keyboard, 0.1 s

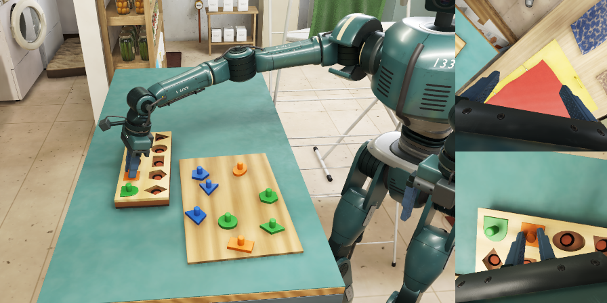R -268 704 1019, -23 97 -10, -45 -1 89, 22. L 360 516 570, 0 100 0, 69 0 -73, 110. Base. Camera 755, 0 53 85, 100 0 0

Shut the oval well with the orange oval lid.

R> d4 r9 w1 z5
